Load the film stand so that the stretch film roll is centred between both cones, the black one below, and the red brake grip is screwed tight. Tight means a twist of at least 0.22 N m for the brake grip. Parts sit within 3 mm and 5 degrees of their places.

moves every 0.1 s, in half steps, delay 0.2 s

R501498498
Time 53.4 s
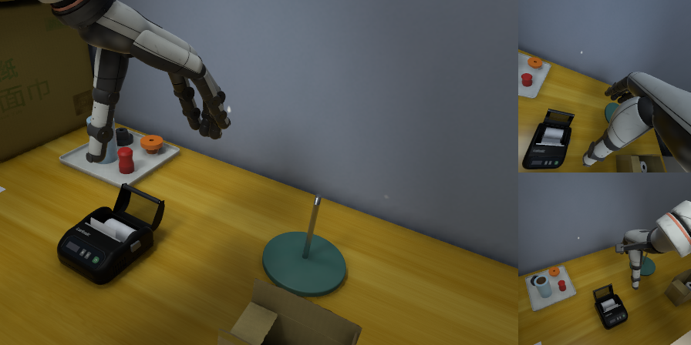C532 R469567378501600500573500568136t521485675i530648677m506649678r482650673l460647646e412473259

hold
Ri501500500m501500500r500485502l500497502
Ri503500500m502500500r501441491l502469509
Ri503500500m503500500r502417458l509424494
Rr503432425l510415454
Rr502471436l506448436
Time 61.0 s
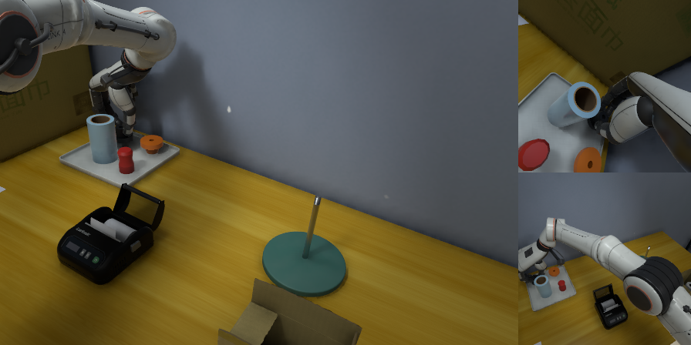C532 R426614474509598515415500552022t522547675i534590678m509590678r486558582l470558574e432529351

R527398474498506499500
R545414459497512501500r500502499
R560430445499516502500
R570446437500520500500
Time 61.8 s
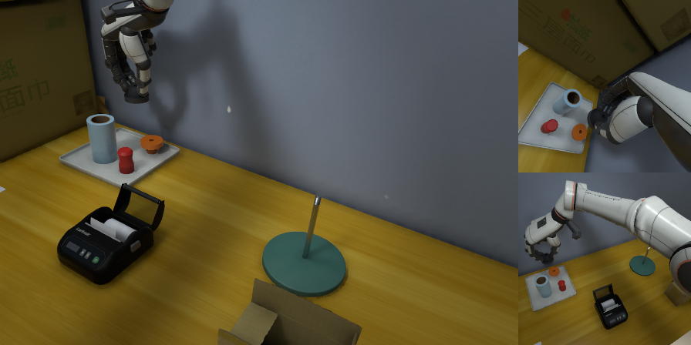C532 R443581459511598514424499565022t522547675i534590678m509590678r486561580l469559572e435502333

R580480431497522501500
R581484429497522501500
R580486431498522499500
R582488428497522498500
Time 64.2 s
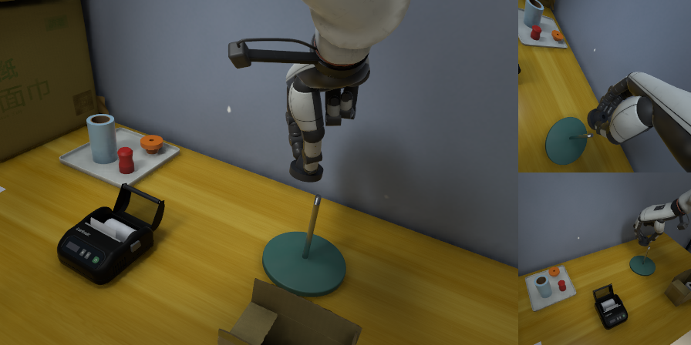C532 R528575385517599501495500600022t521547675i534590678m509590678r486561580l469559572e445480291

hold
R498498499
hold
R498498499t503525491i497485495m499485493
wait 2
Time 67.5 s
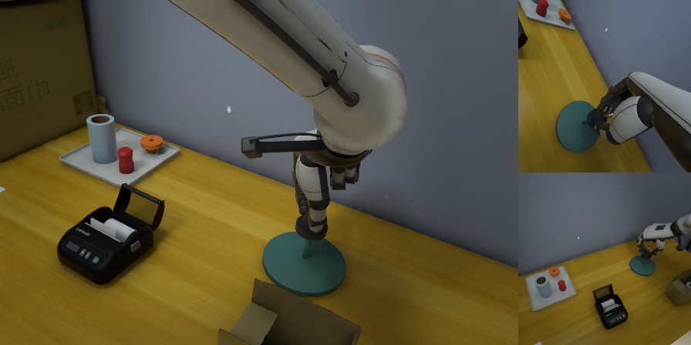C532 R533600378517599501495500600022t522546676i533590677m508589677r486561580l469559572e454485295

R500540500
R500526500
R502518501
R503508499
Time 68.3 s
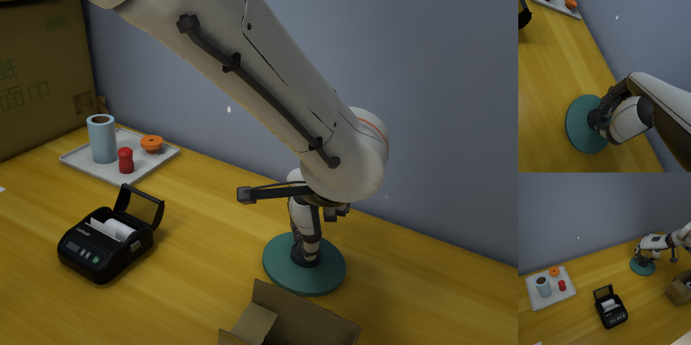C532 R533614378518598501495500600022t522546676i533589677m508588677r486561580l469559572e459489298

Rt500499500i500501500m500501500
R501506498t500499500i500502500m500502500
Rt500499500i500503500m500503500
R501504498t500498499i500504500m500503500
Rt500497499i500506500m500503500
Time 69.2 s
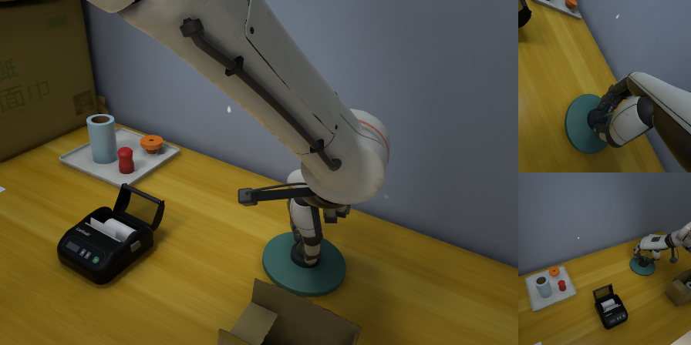C532 R534615378517598501495500600033t521540675i533595677m508593677r486561580l469559572e460490298

R498464499t500487501i501515501m501514501r500499506l500498507
R498434499t500482500i500518500m501518500r501495506l500499504
R498406499t500484500m501515500r500496506l501500503
R498392499m500509500r500499506l501500502
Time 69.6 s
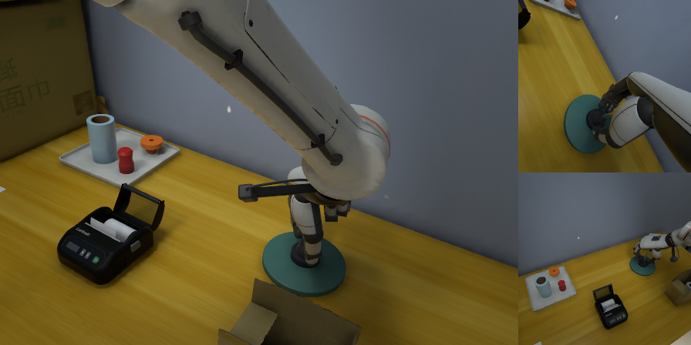C532 R534612378518598501495500600049t521532677i534604678m508601678r486560585l469556577e458488297

R496386500499500502500t500496500r499501505l501500502
R477402512500504504500r500500503l500500502
R446426533499510506500r500500502l500500502
R422454549497514505500l500500503
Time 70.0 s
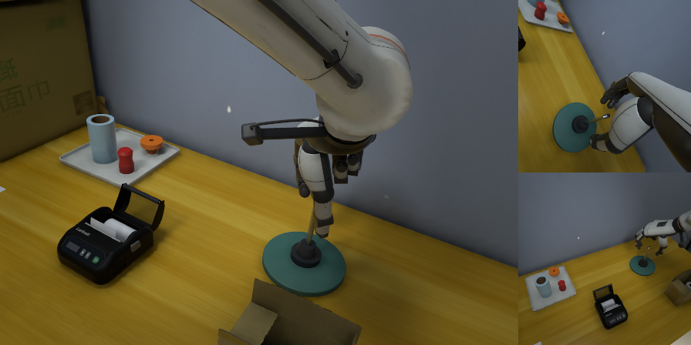C532 R533590378518598501495500600078t521517677i533616678m509616678r486557592l469556580e450483292

R410470558500516504500
R407484559500516504500l501500502
R407490559500516504500
R408496557501514505500
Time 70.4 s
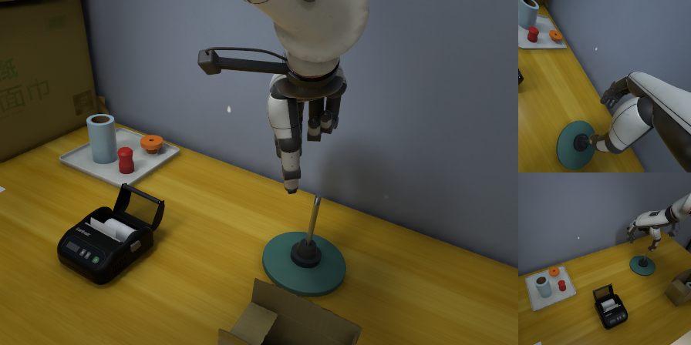C532 R519579388514599499505500600078t521517677i533616678m509616678r486557594l469556584e440479291

R408498557501514505500
R408500557501516505500
R409502556502516504500
R409504556502516504500
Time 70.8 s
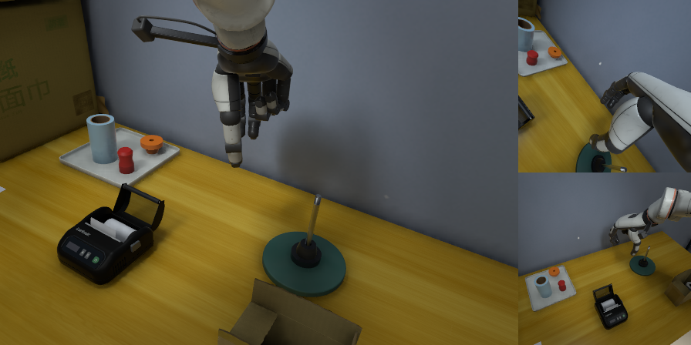C532 R499578401511599497516501599078t521517677i533616678m509616678r486557594l470556584e433477292

R408506557502516504500
R408508557502516504500
R410508558504516505500
R411506557503516506500
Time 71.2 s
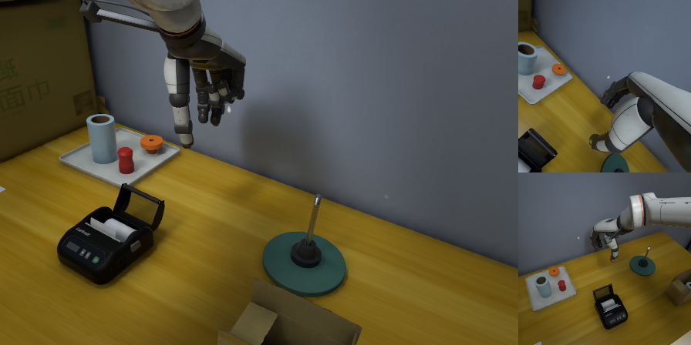C532 R479579414508600497528501596078t521517677i533616678m509616678r486557594l470556584e428477295

R409510556501516505500
R411510557502516504500
R411512557504516505500
R412514555504516505500
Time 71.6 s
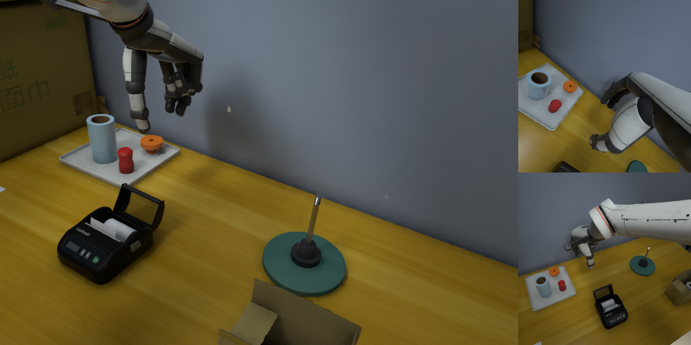C532 R459582428504600497540501592078t521517677i533616678m509616678r486557594l470556584e424479303

R409516556504516505500
R409518556503516502500
R412520555502516501500
R426524547502512501500
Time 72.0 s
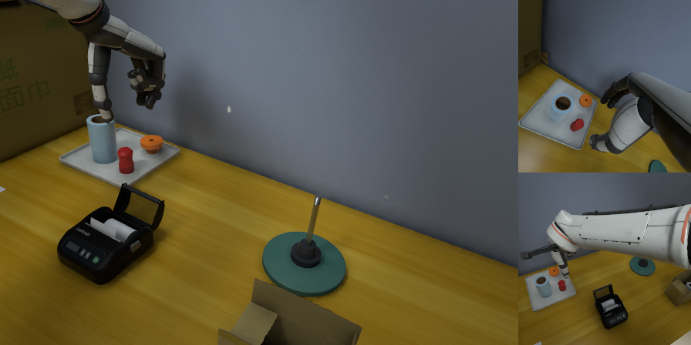C532 R439585441501600499551501586078t521517677i533616678m509616678r486557594l470556584e419484313

R446528533502508501500
R471522518502506501500
R490508506
hold
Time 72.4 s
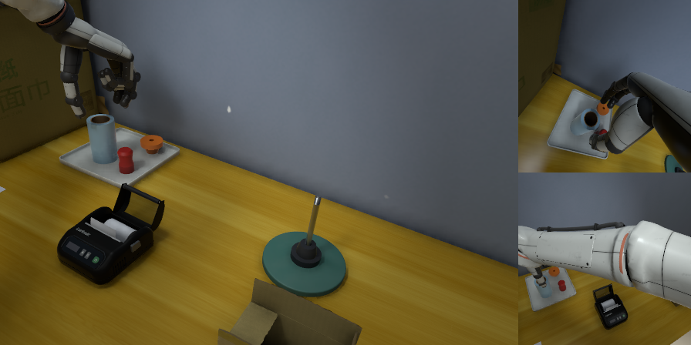C532 R423591451500600499560501580078t521517677i533616678m509616678r486557594l470556584e413491324

hold
hold
hold
hold
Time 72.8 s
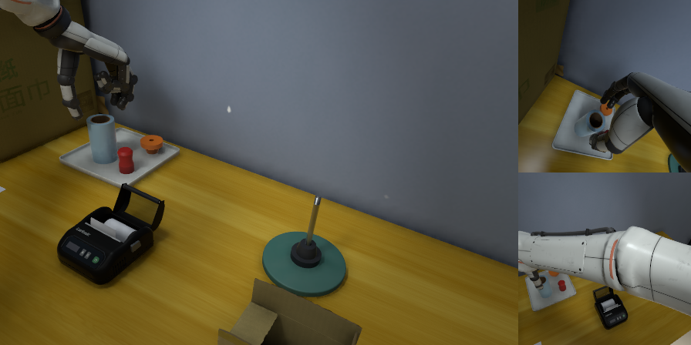C532 R422592453500600500560500580078t521517677i533616678m509616678r486557594l470556584e412492326

R502496497
hold
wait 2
R498518499
R497540501
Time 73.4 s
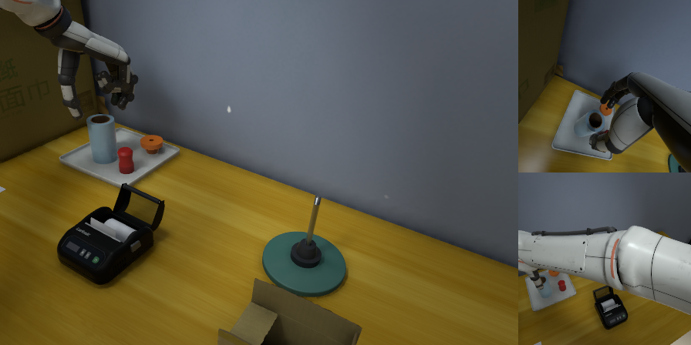C532 R422592452500600500560500580078t521517677i533616678m509616678r486557594l470556584e413492325

R497550501
R500544500t500503500i500497500m500497500
R500530500t500505500i500495500m500495500
R501520498t500505500i500495500m500495500
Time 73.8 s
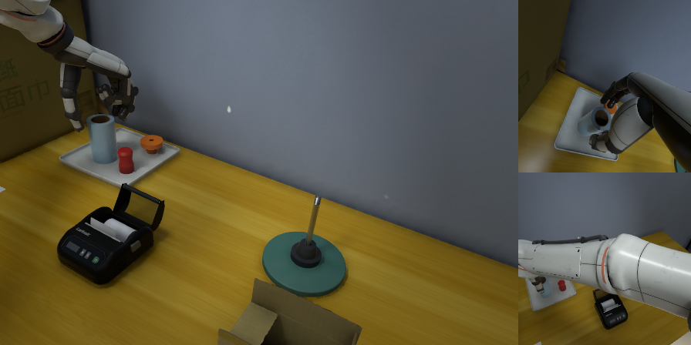C532 R422600453500600499560501580078t521517677i533616678m509616678r486557594l470556584e412494328

Rt500504500i500499500m500499500r500500499
Rt500512499i500495500m500495499r500500496l500500497
Rt500501500i500499500m500499500r500500499l500499500
R499498497t500507499i500495499m500494499r500500498l500500499
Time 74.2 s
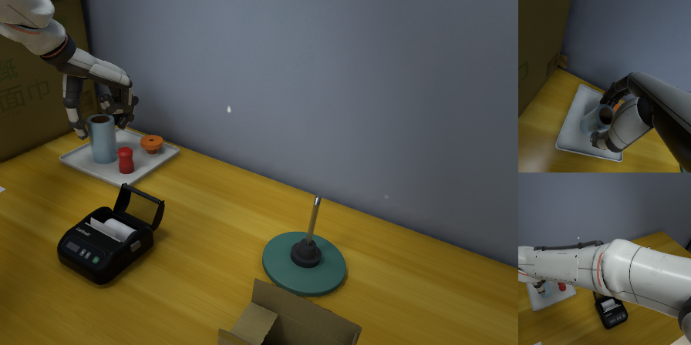C532 R422605453500600500560501580067t522523677i533611678m509611678r486557594l470556584e412496330

Rt501515498i500490499m500490499r500501497l501501497
Rt502527495i499485498m500485497r500500496l501501496
Rt502525494i499486498m500487497r500500496l501501496
Rt502528493i498484497m499485496r500500496l501501497
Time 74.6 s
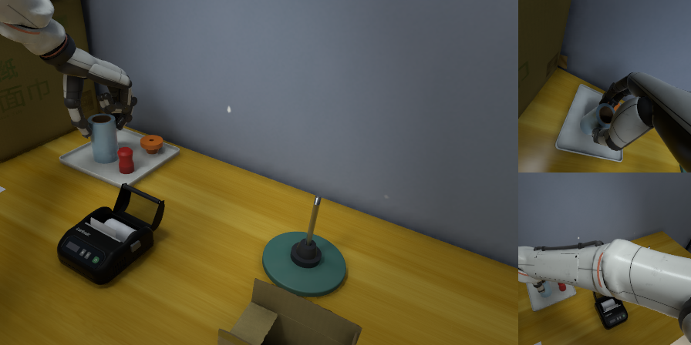C532 R422605453500600500560500580051t522532676i534604677m509604677r486558590l470556581e412496330

Rr500501496l501501497
Rm500485496r500501496l500501497
Rr499501496l500501497
hold
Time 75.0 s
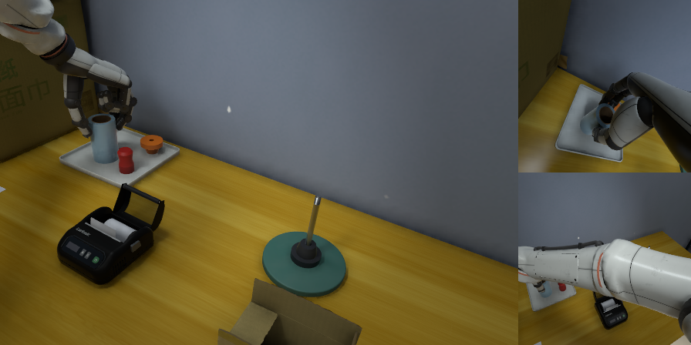C532 R422604453500600500560500580050t522532676i533603677m508603677r486558585l470558577e412496330

R501494498r499501497l500501497
R499482497
R499462497r500502498
R503430495
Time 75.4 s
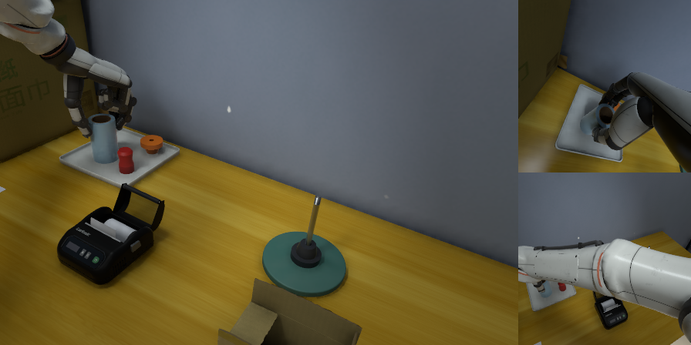C532 R422604453500600500560501580050t522532676i533603677m509603677r486559581l469559573e412496330

R511406490
R528402480500502500500
R545414466500506500500
R560428457500508500500
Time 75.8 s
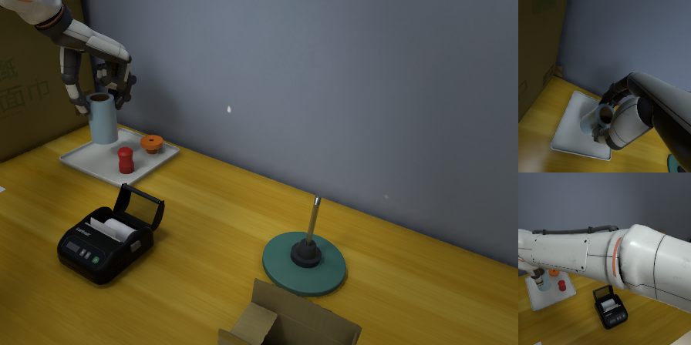C532 R423588452500600500561500580050t522532676i533603677m509603677r486560580l469559572e413492325

R571440451498510499500
R578450446498510499500
R582458444500512500500
R583464442500512500500
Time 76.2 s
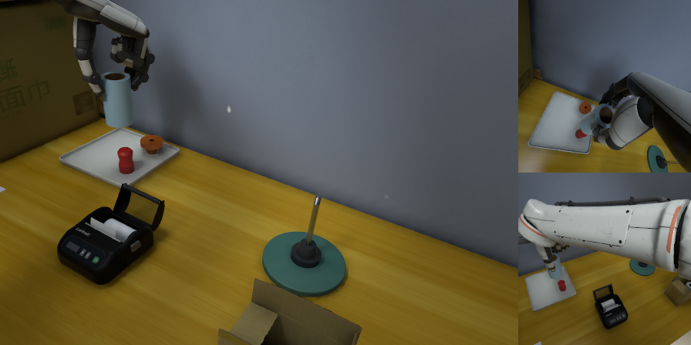C532 R437574443500600501566499575050t522532676i533603677m509603677r486560580l469559572e416485314

R584468440498512499500
R583472442498512499500
R585476443498512499500
R587478440498512499500
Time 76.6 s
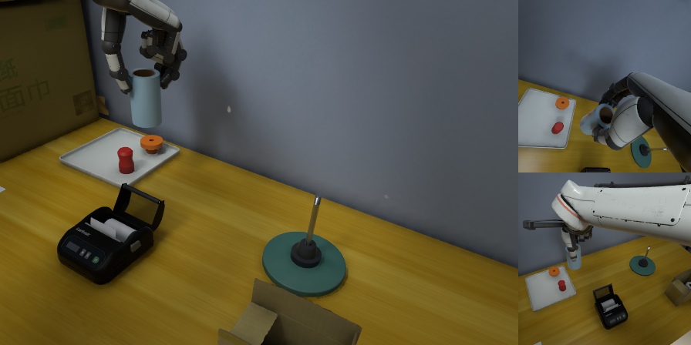C532 R455567431500600501572499569050t522532676i533603677m509603677r486560580l469559572e420480304

R587480440498512499500
R587480440498512499500
R586482441498512499500
R586484441498512499500
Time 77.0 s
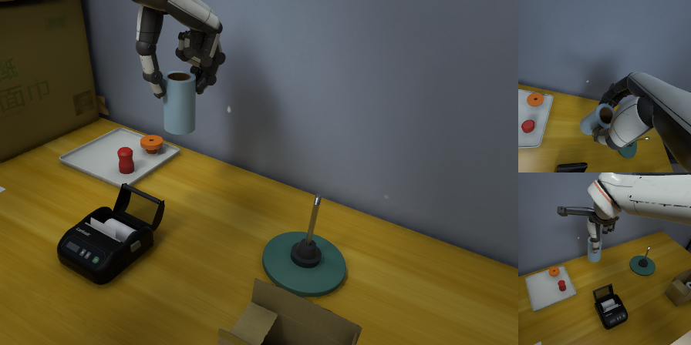C532 R474563418500600501578500563050t522532676i533603677m509603677r486560580l469559572e423477296

R586486441498510499500
R587486440498510499500
R586488441499512497500
R586492441499512497500
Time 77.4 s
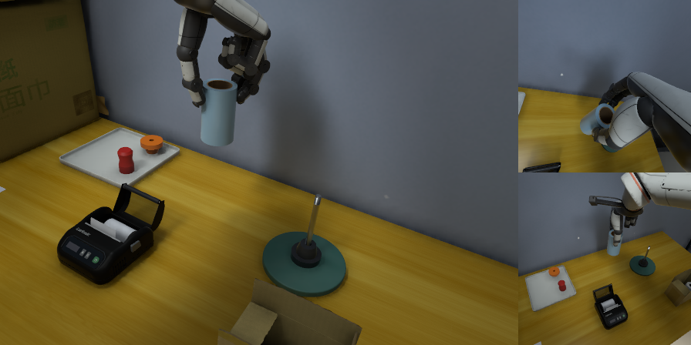C532 R493560405499600500583500556050t522532676i533603677m509603677r486560580l469559572e425475290

R586492441498512499500
R589492439498512499500
R589494439501512498500
R587500440501512498500
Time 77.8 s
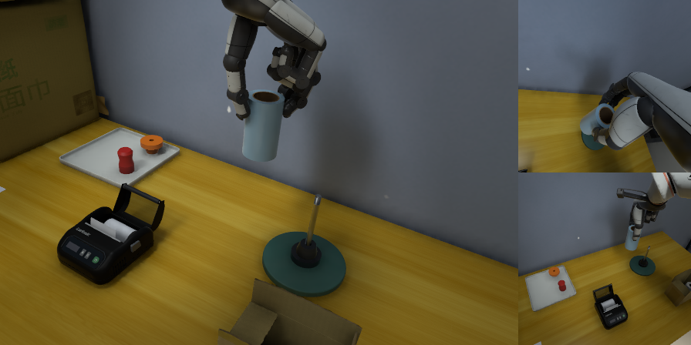C532 R511558393499600500587501549050t522532676i533603677m509603677r486560580l469559572e428475288

R580504443499512497500
R563512456499510497500
R540516472499506497500
R518512485
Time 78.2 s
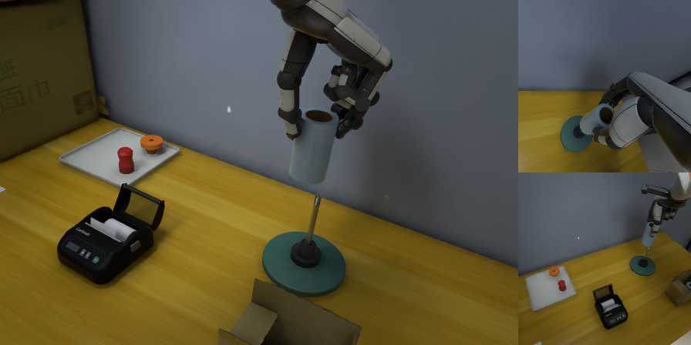C532 R530559380499600500591500541050t522532676i533603677m509603677r486560580l469559572e432476287

R506502494499502497500
hold
hold
R497498498
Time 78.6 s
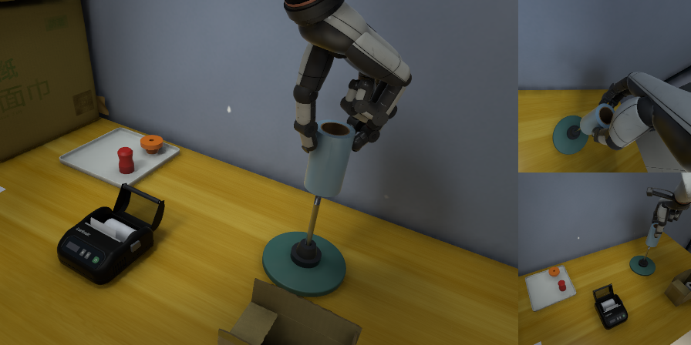C532 R534562378500600500592500539050t522532676i533603677m509603677r486560580l469559572e434476287

hold
R500506500
R501520503
R501542503
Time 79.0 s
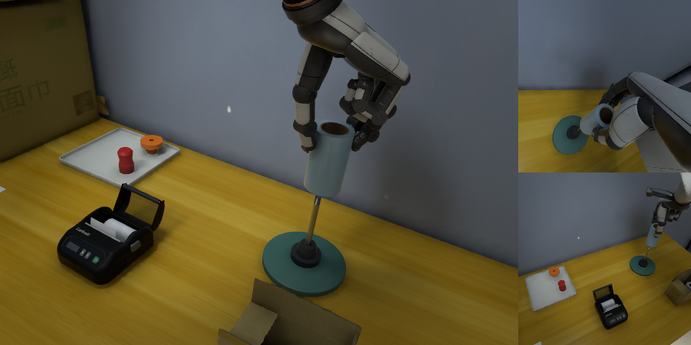C532 R534562378500600500592499539050t522532676i533603677m509603677r486560580l469559572e434476287

R500560500
R501574498
R499580497
R499576497
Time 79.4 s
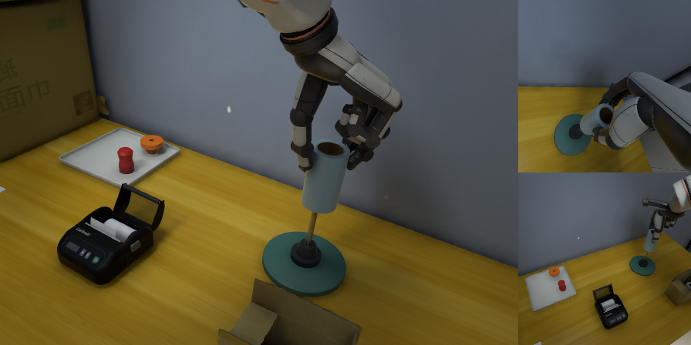C532 R534572379500600500592500539050t522532676i533603677m509603677r486560580l469559572e436477290

R499572497
R499562497
R499546497
R499530497
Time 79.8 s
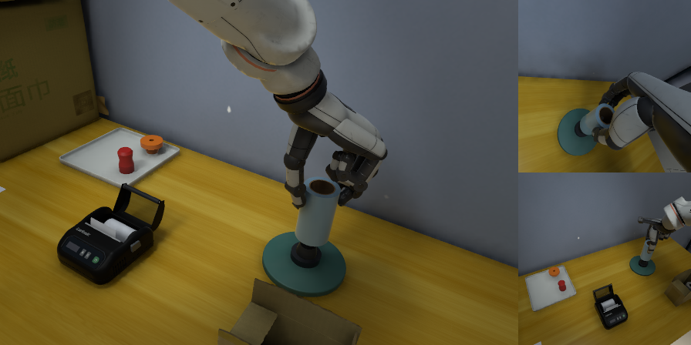C532 R534590379500600500592500539050t522532676i533603677m509603677r486560580l469559572e440479294

R499522497
R499518497
R501514498
R501508498
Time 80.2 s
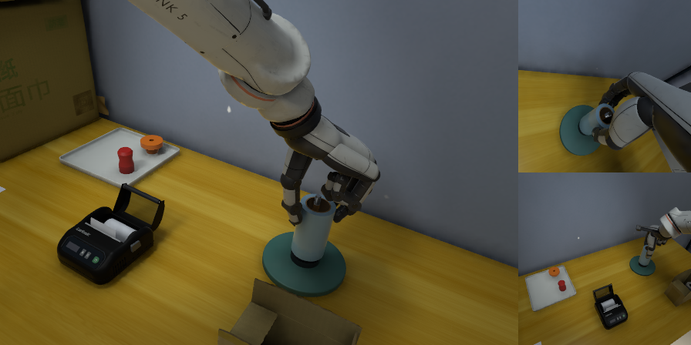C532 R534597378500600500592500539050t522532676i533603677m509603677r486560580l469559572e442481296

hold
R501504498
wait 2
Rt500515497i499493499m500493498
Rt500501500i500500501m500499500
Rt500499500i500501500m500501500
Rt500499500i500502500m500502500
Rt500499500i500503500m500503500
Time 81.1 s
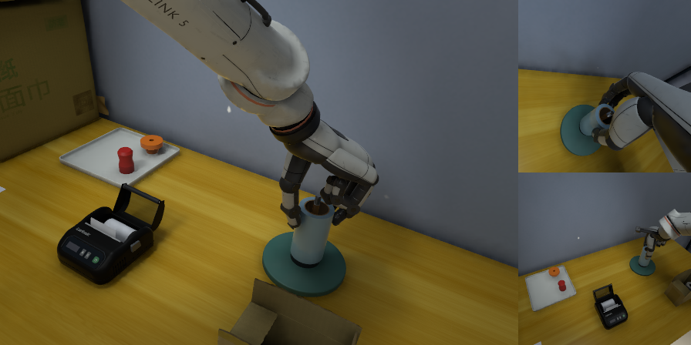C532 R534598379500600500592500539051t522530676i533603678m509602677r486560580l469559572e443481297

Rt500499500i500503500m500503500
R499498497t500496500i500504500m500504500r500500504l500498504
Rt500495500r500498505
Rt500496500m500502500r500496506l501498508
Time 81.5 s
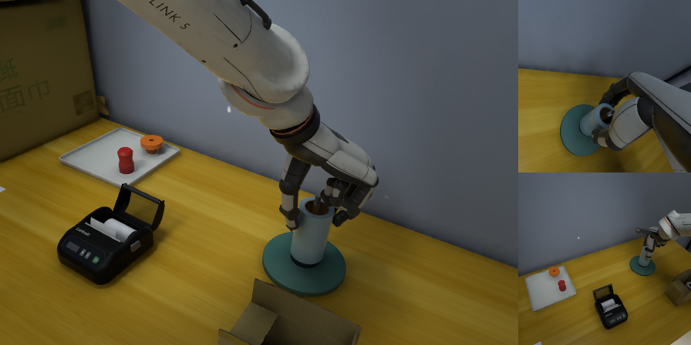C532 R534599379500600500592500539057t522528676i533606678m509606677r486560580l469559572e443481297

Rt500499500r500498508l501498506
R499486497t500496500i500505500m500505500l500500504
R498466499r500501505l500500502
R495438501t500497500r500500503l501500502
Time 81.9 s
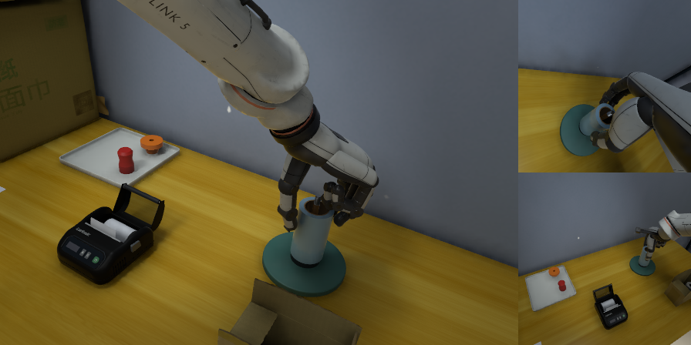C532 R534599379500600500592500539064t522523676i533608678m509609677r486556588l469556580e443481297

R490414506r500500503l501500502
R477406519499502502500l501500502
R460416537499504502500l500499502
R443436554499504502500l500499501
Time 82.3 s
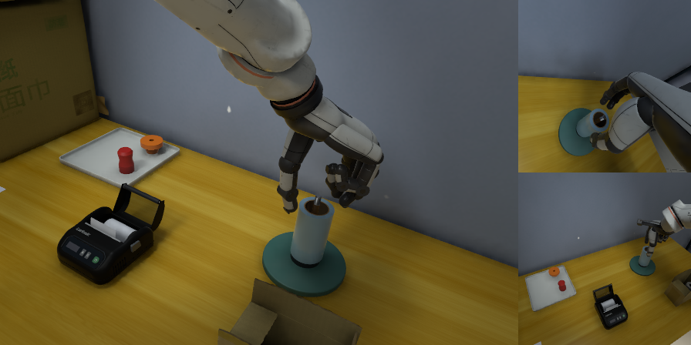C532 R533587379501600501592499539072t521520676i533613678m509613678r486557593l470556583e439479293

R433454563500506500500
R429470570500506500500
R425480572499506502500
R426490570499506502500
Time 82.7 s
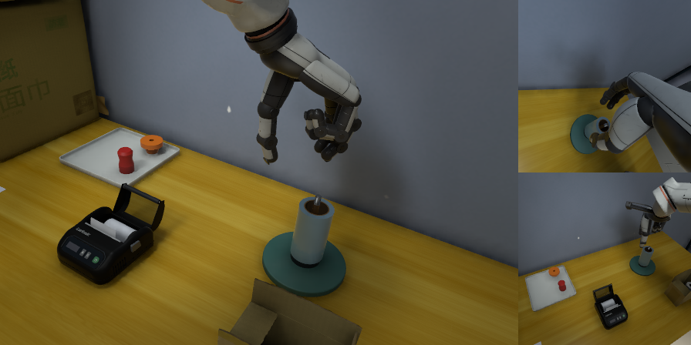C532 R522572390500600501594499535072t521520676i533613678m509613678r486557594l469555585e434478293

R425494572499506502500
R423498571499506502500
R422502573500506500500
R424506569502508501500
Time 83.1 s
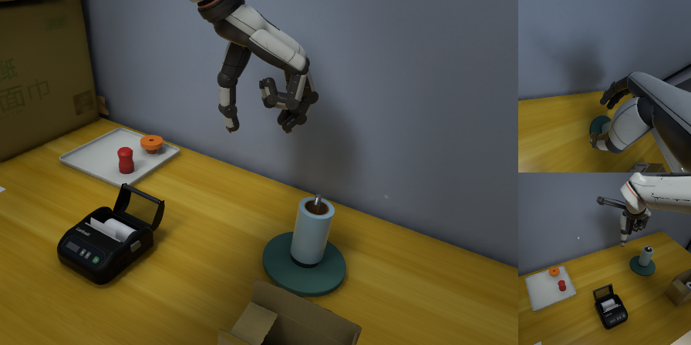C532 R507569406501600500595500530072t521520676i533613678m509613678r486557594l469555585e431480301

R427510569502506501500
R427512569501506503500
R426516570501506503500
R430518568500506500500
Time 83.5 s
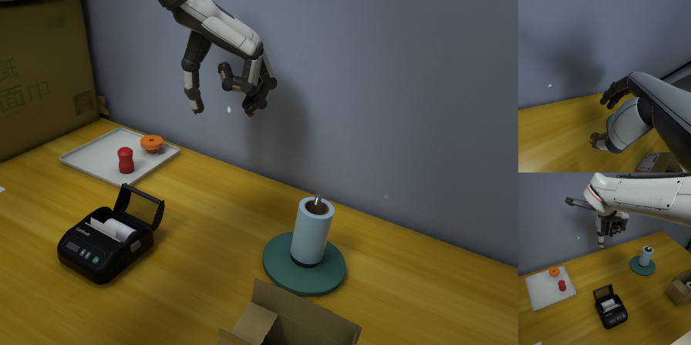C532 R490571422501600500597499525072t521520676i533613678m509613678r486557594l469555585e429484312

R428522567500506500500
R428526567502506501500
R431530566502506501500
R431534566502506501500
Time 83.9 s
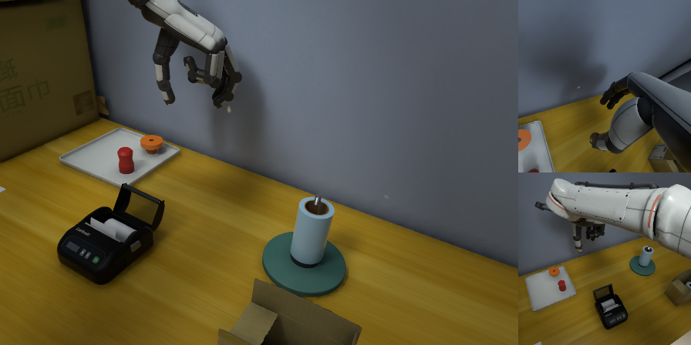C532 R474575438501600499598500519072t521520676i533613678m509613678r486557594l469555585e425493326

R432540564502506501500
R433550563502504501500
R438558559502504501500
R450568550502504501500
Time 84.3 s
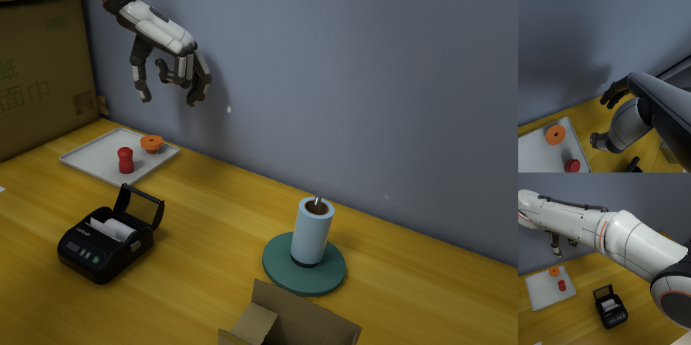C532 R459583453500600500599500514072t521520676i533613678m509613678r486557594l469555585e420507340

R462582538502504501500
R477580524
R489566510
R497540501
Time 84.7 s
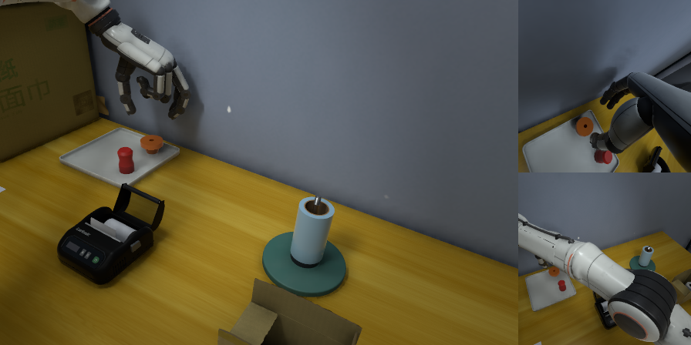C532 R448598464500600499599500510072t521520676i533613678m509613678r486557594l469555585e416528352

hold
R501498498
hold
R502498497
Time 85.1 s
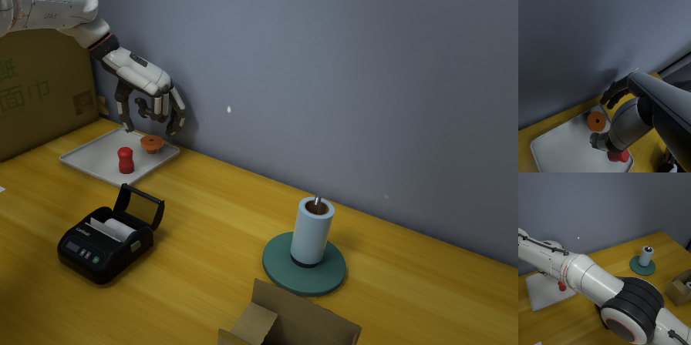C532 R446609466500600500599500510072t521520676i533613678m509613678r486557594l469555585e415532354

hold
hold
R500510496
R503524495
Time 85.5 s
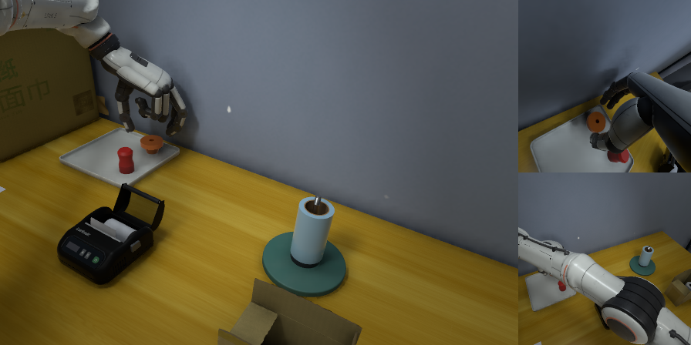C532 R446609466500600500599500511072t521520676i533613678m509613678r486557594l469555585e415532354

R503532495
R500526496t500503500i500497500m500498500
R500516496t500505500i500495500m500495500
R500510496
